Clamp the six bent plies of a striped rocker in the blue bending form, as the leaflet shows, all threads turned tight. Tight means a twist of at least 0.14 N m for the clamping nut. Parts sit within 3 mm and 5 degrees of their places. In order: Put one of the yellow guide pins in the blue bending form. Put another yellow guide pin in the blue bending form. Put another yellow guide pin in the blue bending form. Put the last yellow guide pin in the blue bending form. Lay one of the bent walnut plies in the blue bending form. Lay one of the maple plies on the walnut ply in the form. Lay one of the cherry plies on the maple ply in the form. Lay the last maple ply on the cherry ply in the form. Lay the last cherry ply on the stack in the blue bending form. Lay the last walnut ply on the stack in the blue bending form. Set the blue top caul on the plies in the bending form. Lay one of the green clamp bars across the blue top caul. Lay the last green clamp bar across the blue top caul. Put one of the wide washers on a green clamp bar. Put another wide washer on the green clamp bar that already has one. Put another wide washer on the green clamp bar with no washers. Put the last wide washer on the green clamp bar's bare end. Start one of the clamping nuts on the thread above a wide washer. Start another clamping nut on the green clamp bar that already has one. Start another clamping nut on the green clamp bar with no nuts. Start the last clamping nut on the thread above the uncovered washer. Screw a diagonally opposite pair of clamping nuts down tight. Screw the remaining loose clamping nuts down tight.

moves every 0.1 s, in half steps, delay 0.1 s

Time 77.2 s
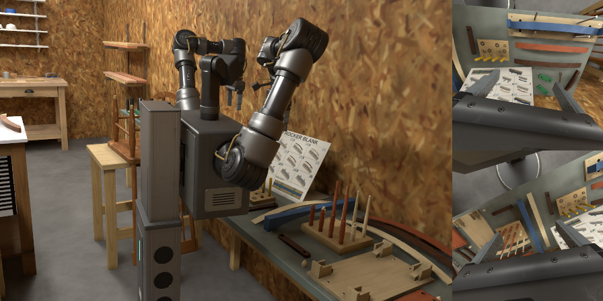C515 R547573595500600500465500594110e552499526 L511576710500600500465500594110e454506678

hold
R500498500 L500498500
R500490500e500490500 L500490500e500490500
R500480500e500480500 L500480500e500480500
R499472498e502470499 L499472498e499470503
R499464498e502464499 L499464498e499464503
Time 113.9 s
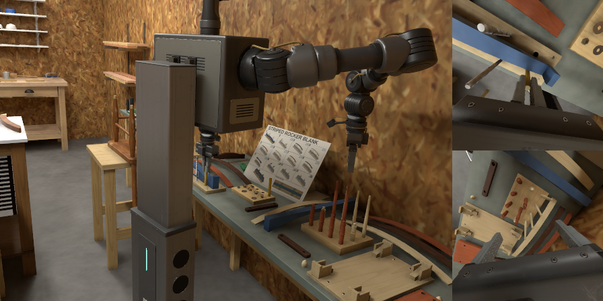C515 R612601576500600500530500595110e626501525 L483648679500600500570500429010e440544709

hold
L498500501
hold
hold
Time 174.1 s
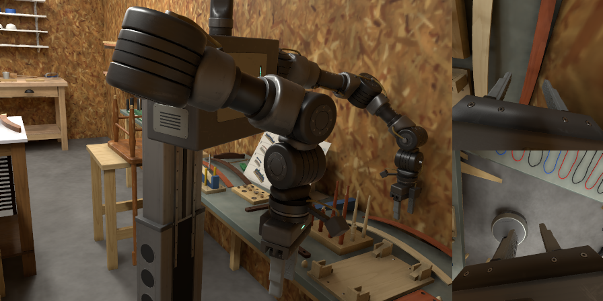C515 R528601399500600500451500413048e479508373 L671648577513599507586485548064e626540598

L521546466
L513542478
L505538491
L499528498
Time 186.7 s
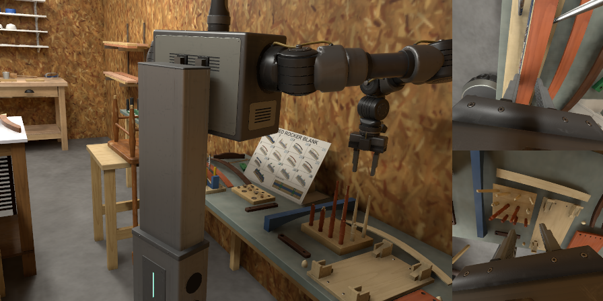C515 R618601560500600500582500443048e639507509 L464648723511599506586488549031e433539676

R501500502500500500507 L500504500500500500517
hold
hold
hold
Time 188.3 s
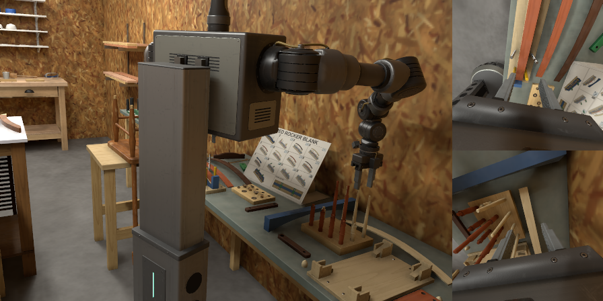C515 R632628591500600499588501547055e629522541 L486614689505600503587494549048e429519678

Re501502497 L561442404495500504500e560468510
R498498501 L562442404495500504500e570458508
L554450415496500506500e578452505
L544460433496500506500e567456501
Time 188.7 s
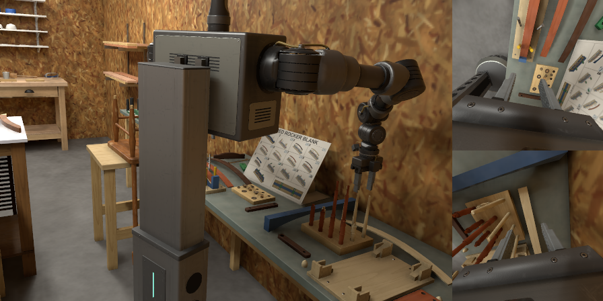C515 R632628591500600500589500546055e629522541 L498602670502600502587498549048e442511679

L528474456e542468498
L511490480e521484498
L502496495
hold
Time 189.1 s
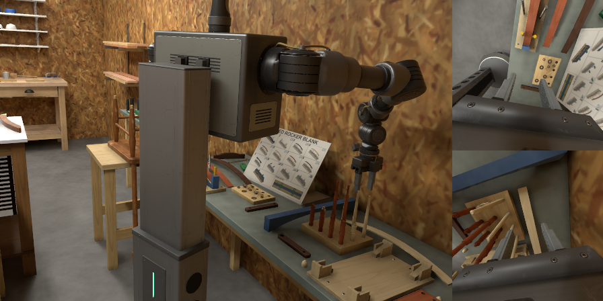C515 R632628591500600500589500546055e630522541 L502599664500600500587500549048e448506679

hold
R509518485500498500488
R518536469
R526552453
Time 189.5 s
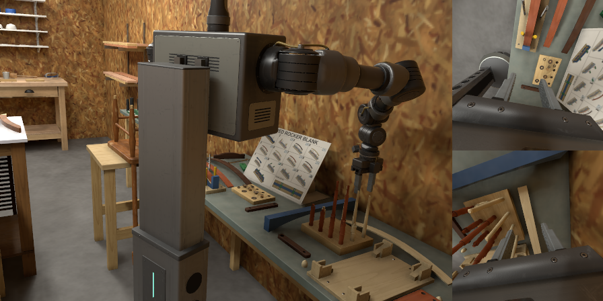C515 R633632588500600500588500547043e630524539 L502599665500600500587500549048e448506679

R531560444
R534566441500498500500
R534566441e511554452
R534560439e511552448
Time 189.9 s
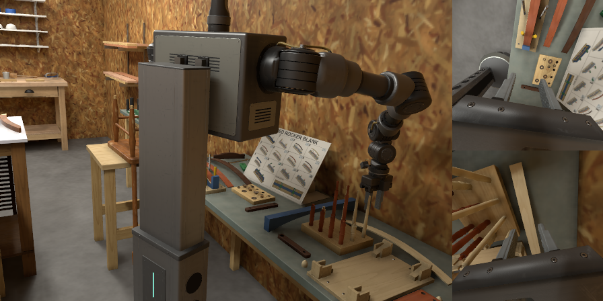C515 R640645576500600500588500548043e632534531 L502599665500600500587500549048e448507679

R534550439
R534542439
R530540440
R525534451
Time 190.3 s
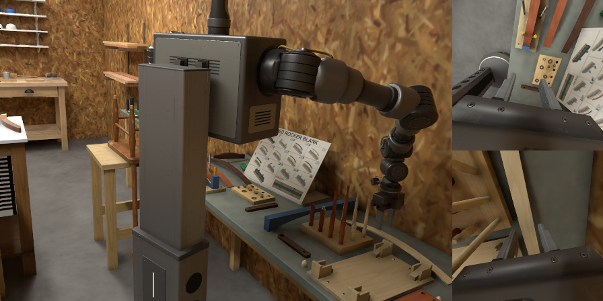C515 R647655563500600500588500548043e634541523 L502599664500600500587500549048e448507679

R519526467
R510514483
hold
hold
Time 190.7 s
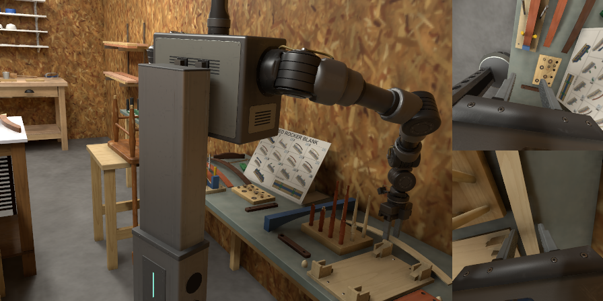C515 R650659559500600500588500548043e634543520 L502599665500600500587500549048e448507679

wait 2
R500500500502500499460
R500500500502498499460
R500500500500500500461
hold
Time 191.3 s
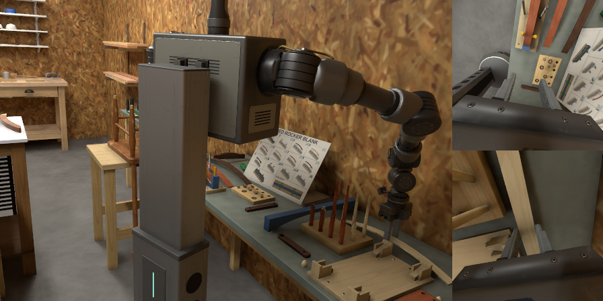C515 R650659558500600500588500548031e634543520 L502599665500600500587500549048e448507679

R498494501
R500464500
R500426500
R494390500500502500500
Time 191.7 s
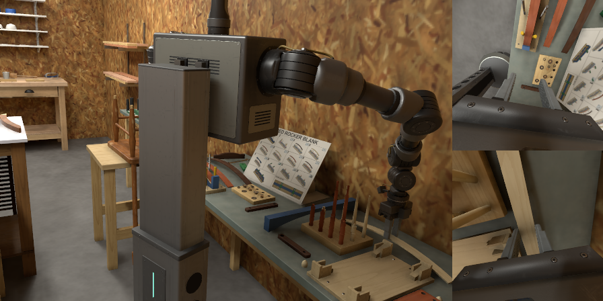C515 R650654559500600500588500548031e636537517 L502599665500600500587500549048e448507679

R487370501500506500500
R475364502498512501500
R462366502498518501500
R439380505498530501500
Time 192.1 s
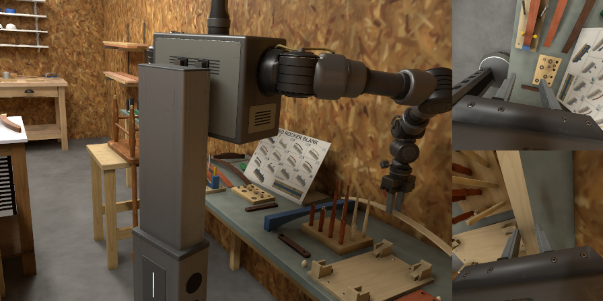C515 R646627559501600500591499542031e639520509 L502599664500600500587500549048e448507679

R419394507499542503500
R417422508499542503500
R429448507498536501500
R458476502498522501500
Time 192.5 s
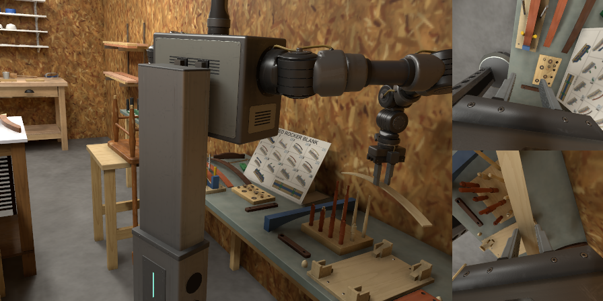C515 R631607560501600500599499517031e639511507 L502599665500600500587500549048e448507679

R486492502
hold
hold
hold
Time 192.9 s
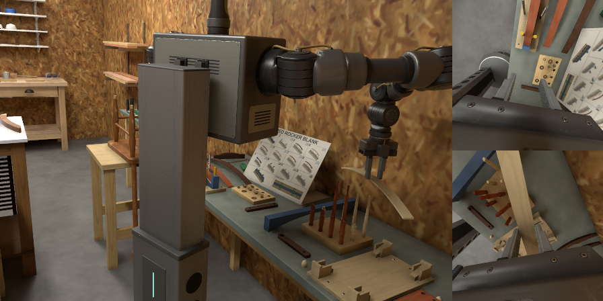C515 R627606561500600500599500510031e639511507 L502599665500600500587500549048e448507679

B500500502
B500500508
B500500516
B500500524
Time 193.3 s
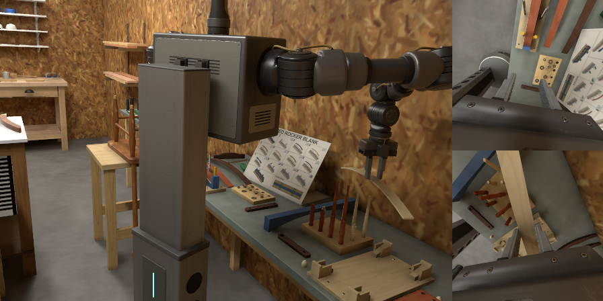C515 R627606563500600500599500512031e640511511 L500599665500600500586500550048e444507678

B500500532
R497498503 L496500501 B500500540
B500500546
B500500552
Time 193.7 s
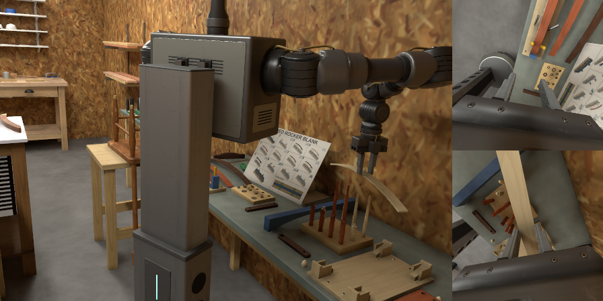C515 R622606578500600500598500522031e640511529 L485599666500600500581500559048e427507672

B500500559
L497500499 B500500564
R498500501 B500500569
B500500573
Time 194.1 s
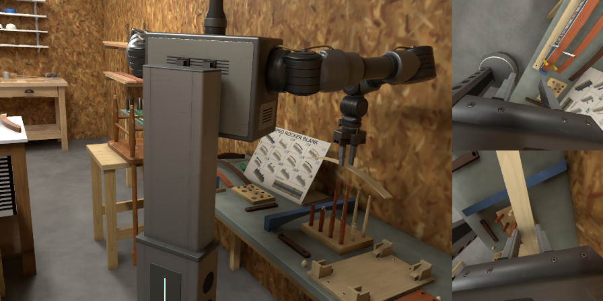C515 R611606602500600500592500540031e637511559 L460599663500600500568500573048e400507658

B500500577
B500500580
B500500582
B500500582
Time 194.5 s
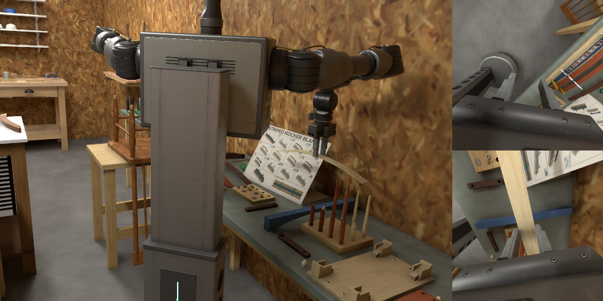C515 R590606630500600500580500560031e625511595 L428599654500600500549500587048e371507634

B500500582
B500500580
B500500580
B500500577
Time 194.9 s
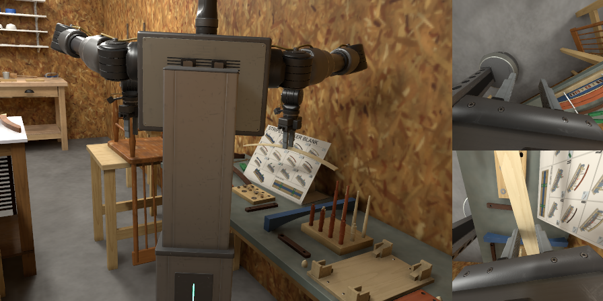C515 R561606653500600500562500578031e604511628 L399599636500600500526500597048e349507603

B500500574
B500500569
B500500564
B500500559
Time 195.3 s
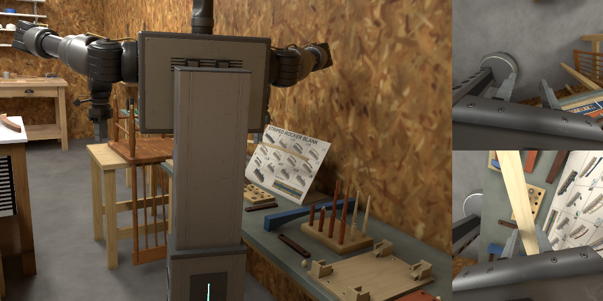C515 R531606667501600500544500590031e580511651 L377599614500600500504500600048e336507572

B500500554
B500500548
B500500540
R502500499 L503500501 B500500533
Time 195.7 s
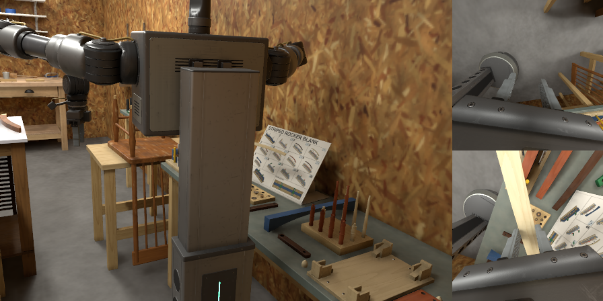C515 R509606673501600500529500596031e561511664 L365599596500600500488500599048e331507549

B500500525
R504500500 B500500517
L501498504 B500500509
B503500503
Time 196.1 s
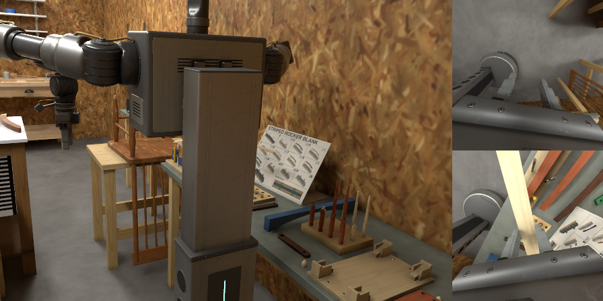C515 R499606674501600500522500598031e553511668 L361599588500600500481500598048e330507541

B513500500
R501500502 B527500499
L496504506 B539500499
B549500500
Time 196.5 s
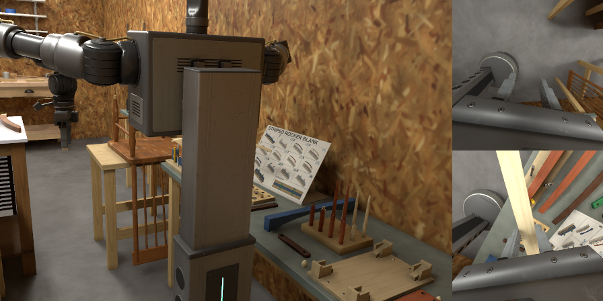C515 R496605680500600501522499598031e549511677 L358598594500600501481499598048e325507550

B556500500
B559500500
B557500500
B553500500
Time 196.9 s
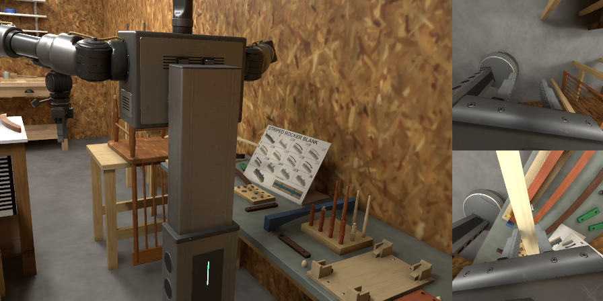C515 R483606703501600500522500598031e536511699 L344599617500600500481500598048e312507572

B545500500
B534500500
B521500500
hold
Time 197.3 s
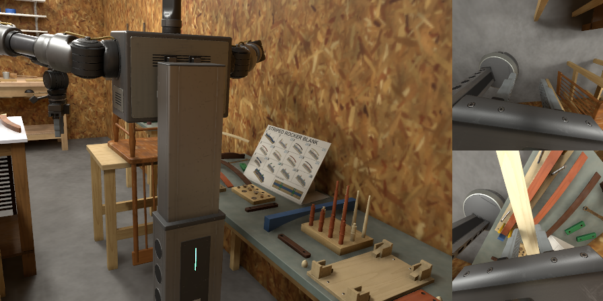C515 R474606719501600500522500598031e528511713 L335600633500600500481500598048e305507586

hold
hold
hold
hold
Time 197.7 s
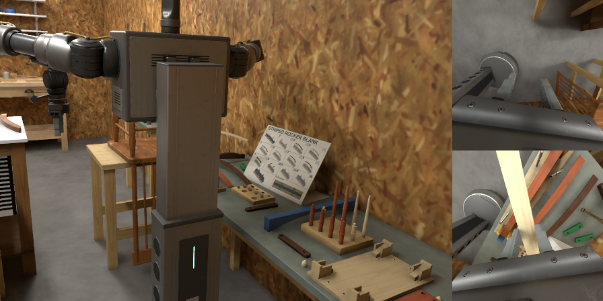C515 R474605718500600500522500598031e528511713 L336599632500600500481500598048e305507586

hold
hold
hold
hold
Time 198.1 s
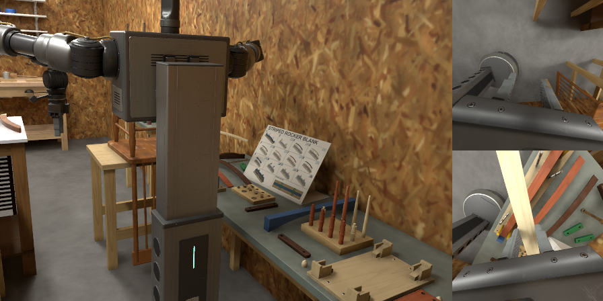C515 R473606719501600500522500598031e528511713 L335599633500600500481500598048e305507586

hold
R499502503500502500500
R500510515500514500500
R500518526500526500500
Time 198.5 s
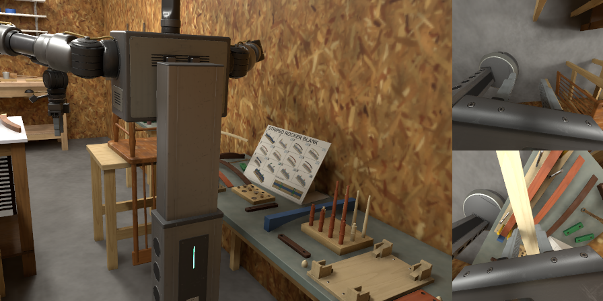C515 R474606719500600500523500597031e528512713 L335599632500600500481500598048e305507586

R502528538500540500500
R502536549500550500500
R502538553501556502500
R502538553503556501500
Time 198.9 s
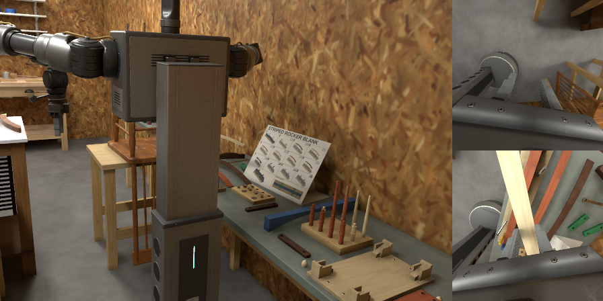C515 R474612728501600499552500585031e526517714 L335599632500600500481500598048e305507586

R502538553502556499500
R501536551500554500500
R501530540501542502500
R502524527503530501500
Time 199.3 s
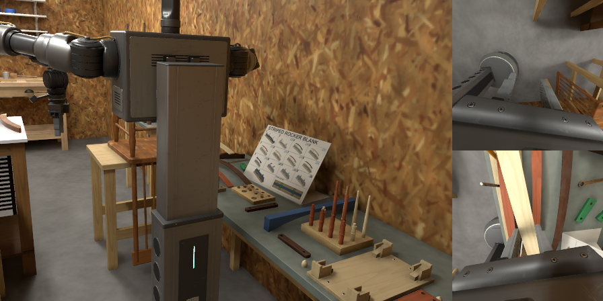C515 R474620739500600499582500558031e522523714 L335599632500600500481500598048e305507586

R502512514502516499500
R500504504
hold
hold
